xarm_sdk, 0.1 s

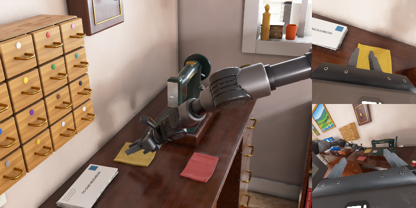R 431 -97 438, 21 97 -7, 97 -22 -7, 110. L 559 793 51, 52 66 -54, 78 -63 0, 29. Camera -546 1105 743, 85 -33 -41, -37 -93 -4
right.set_servo_cartesian([431.4, -97.0, 438.2, -134.3, -84.3, 31.9])
right.set_gripper_position(850)
left.set_servo_cartesian([558.5, 793.2, 50.8, -179.8, -57.1, 51.2])
left.set_gripper_position(227)

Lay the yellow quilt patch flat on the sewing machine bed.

right.set_servo_cartesian([431.2, -97.2, 438.3, -134.3, -84.3, 31.9])
left.set_servo_cartesian([557.9, 791.3, 47.6, -179.9, -57.1, 51.2])
